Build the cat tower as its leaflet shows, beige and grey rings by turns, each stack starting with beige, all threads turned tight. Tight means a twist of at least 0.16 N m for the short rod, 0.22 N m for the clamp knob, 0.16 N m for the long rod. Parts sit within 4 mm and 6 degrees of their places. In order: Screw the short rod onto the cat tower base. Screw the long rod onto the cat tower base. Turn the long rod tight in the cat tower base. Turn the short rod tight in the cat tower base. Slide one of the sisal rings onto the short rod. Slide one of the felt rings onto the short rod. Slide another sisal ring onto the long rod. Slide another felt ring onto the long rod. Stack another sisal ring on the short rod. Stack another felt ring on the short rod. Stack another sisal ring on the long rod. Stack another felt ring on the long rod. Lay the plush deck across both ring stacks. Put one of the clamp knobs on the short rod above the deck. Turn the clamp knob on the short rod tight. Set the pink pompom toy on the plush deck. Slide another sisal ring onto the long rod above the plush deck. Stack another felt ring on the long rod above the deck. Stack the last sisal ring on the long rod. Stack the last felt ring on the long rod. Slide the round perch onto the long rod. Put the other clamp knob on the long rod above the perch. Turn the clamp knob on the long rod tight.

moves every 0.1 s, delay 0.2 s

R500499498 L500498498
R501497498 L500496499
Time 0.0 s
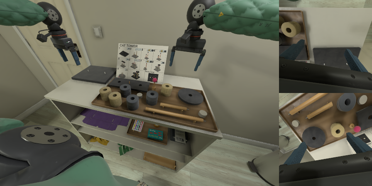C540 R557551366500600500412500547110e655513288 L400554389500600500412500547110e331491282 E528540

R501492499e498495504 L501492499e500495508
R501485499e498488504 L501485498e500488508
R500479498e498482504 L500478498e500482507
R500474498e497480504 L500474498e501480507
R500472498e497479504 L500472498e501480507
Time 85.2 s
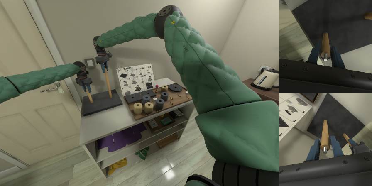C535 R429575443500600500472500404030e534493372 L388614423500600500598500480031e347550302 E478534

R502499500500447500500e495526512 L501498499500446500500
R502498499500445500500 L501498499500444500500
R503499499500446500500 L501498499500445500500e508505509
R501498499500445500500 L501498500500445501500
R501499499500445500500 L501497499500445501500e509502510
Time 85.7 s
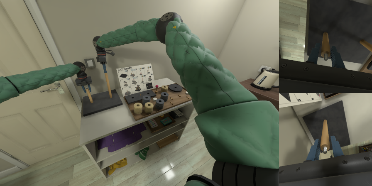C535 R429575442500600500551500414030e537500376 L389614422500600500581500559031e347550302 E478534

R502499499500446500500 L501499499500444500500
R502498499500445500500 L501498499500444500500e508504508
R501499499500445500500 L501499499500445500500
R501499499500446501500e491521506 L502498499500445500500e508502509
R502499499500447501500 L501498499500446500500
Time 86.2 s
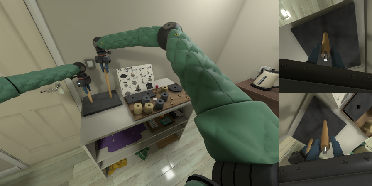C535 R429575442501600500600499498030e540507379 L388614422500600500492500600031e347549302 E478534

R502497499500445500500 L501497499500445500500e509501510
R501498499500446500500 L501498499500445500500
R501499498500445500500 L501498499500444500500
R501499499500445500500 L501500499500445500500e508506509
R501499499500445500500 L501499499500445500500
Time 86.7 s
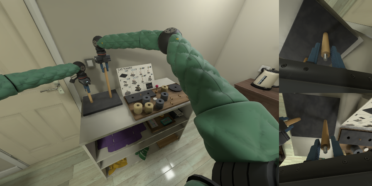C535 R429575442500600500564500577030e541511381 L388614422500600500417500555031e347547302 E478534

R501499499500450500500 L502498499500449500500e509501509
R502499499500468501500 L502499498500467500500
R502498499500489501500 L501497499500489500500
R502498499500498500500 L501497499500498500500
R501498499500500500470 L501498499500500500470
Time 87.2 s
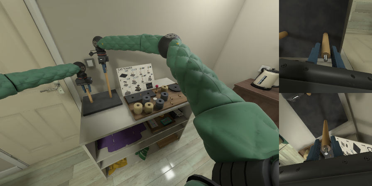C535 R429575442500600500481500598030e543516382 L389614422500600500405500469031e347546301 E478534

hold
hold
hold
R501499498500504500500 L501498500500504500500
R501499498500523500500e485501499 L501498500500523500500
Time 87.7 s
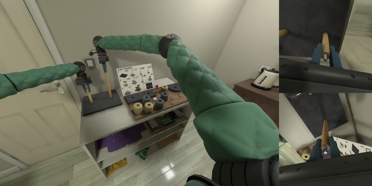C535 R429575443500600500480500598021e543516382 L389614422500600500405500469021e348546302 E478534

R501499498500543500500 L501498500500543500500
R501499498500552500500 L501498500500553500500e508508508
R501499499500554499500 L501498500500554500500
R501499499500554499500 L502498500500555500500
R501499498500555500500 L502498499500556500500e507508507
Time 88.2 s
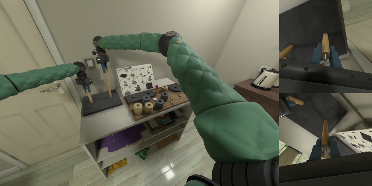C535 R429575443500600500540500591021e542512381 L388614422500600500404500529021e348547302 E478534

R501499498500553500500 L502498499500555500500
R502499499500554500500e482497497 L502498499500555500500e507508508
R502499499500555500500 L502498499500556500500
R502499499500555499500 L502498499500556500500e508509509
R502499499500554499500 L502498499500555500500
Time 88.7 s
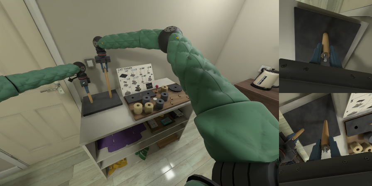C535 R429576442500600500597500525021e541508379 L388614422500600500465500594021e347549302 E478534

R502499499500555500500 L502498499500557500500e508508509
R502499499500555500500 L502499499500557500500
R502499499500555500500 L501499499500556500500e508505508
R502499499500555500500e480499495 L501499499500554500500
R503499499500555500500 L501499499500555500500
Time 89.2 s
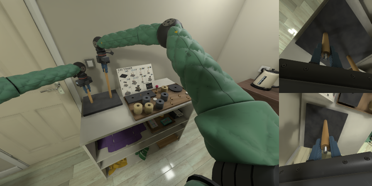C535 R429576442500600500566500425021e538501376 L389615423500600500569500572022e347550302 E478534

R503498499500556500500 L501498498500556500500
R502498498500552500500 L501498498500553500500e507508507
R501498498500533500500 L501498499500533500500
L501498500500514500500
hold
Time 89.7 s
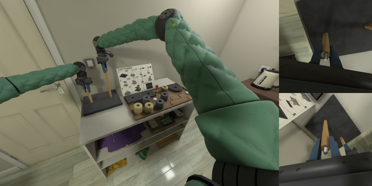C535 R429575443500600500477500403021e534493372 L388614422500600500599500486021e347550302 E478534

hold
R502498499500500500523 L502498499501500500523
hold
hold
hold
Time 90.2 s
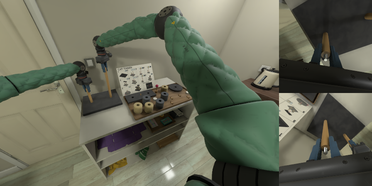C535 R429575442500600500473500404021e534493372 L389613422500600500598500481021e347550301 E478534

R502497499 L501498499
R508494497 L500494493
R516491495500499500540 L498489485501499500500
R530489490502494501540 L494479474505494497500
R541492485504486503521 L491470468511488494500
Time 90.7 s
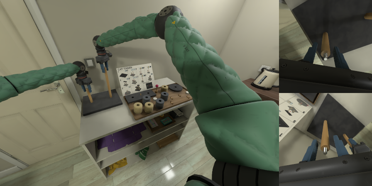C535 R431574442500600500473500404054e537491371 L388612420500600500598500481044e345549298 E478534

R546503481507475504500 L487466469519478490500e461504448
R544517480509467505500 L486467476525471486500e462509443
R542525481509464505500 L483468481528469483500e465512439
R542528483510463505500e558523506 L482468483528469481500
R542527482512462504500e556520503 L482465483528471477500
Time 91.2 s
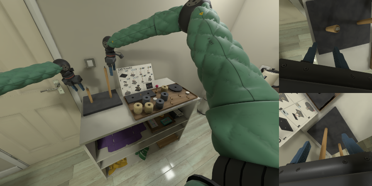C535 R449576435493599509506509401086e562487371 L383599408509596528599488509044e327549276 E478534

R541524481515464502500e552517499 L483463481528474474500
R543526479516464500500e551521497 L481464478528476471500
R541523480516465499500e549522495 L482462478527479470500
R537521483515469499500e542521495 L484467480524483472500
R533521485514474499500e536520494 L486472483522487474500e496532466
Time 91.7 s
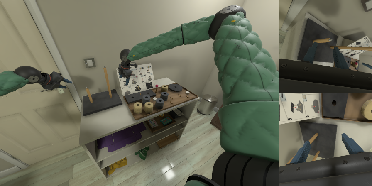C535 R473591424476594524570534438086e601496368 L371579397516557580563431536044e312558234 E478534

R531519486514475498500e534518493 L486474485520488476500e499533473
R532520486515475497500e534520492 L486477486519489477500e500529479
R533519485516474497500e536520489 L488476486518490479500e502525484
R537521482518472496500e540524486 L490480487515492482500e503528490
R540523480521470495500e544527482 L493484490512495486500e504530496
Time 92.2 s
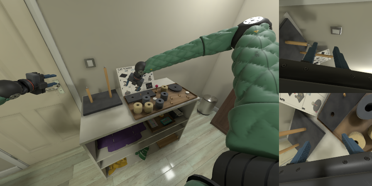C535 R488601418466588534590541485086e619503364 L363566390513520597522404517044e310569219 E478534

R542524480523470494500e545531479 L496490495508497492500
R542525480525471493500e546535476 L499496498
R539523481525473493500e546546473 L500498500501499499500
R536522481523475493500e549559468
R528516486518482494500e538552472
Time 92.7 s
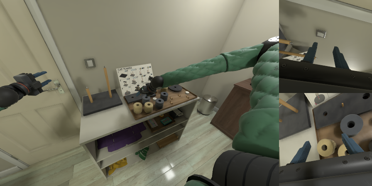C535 R510615407451575546582521553086e651525348 L359559386506500600501400500044e311580214 E478534

R519510491512488496500e522535481
R509504495506493498500e510519491
Re501505500
R500499499
hold
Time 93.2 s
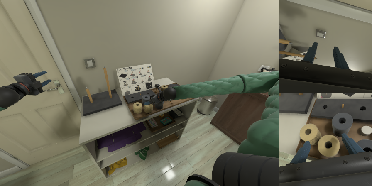C535 R520622402445567550567500575086e663542337 L359559386506500600500400500044e310580215 E478534

hold
L501498498
hold
R499499499 L500499498
hold
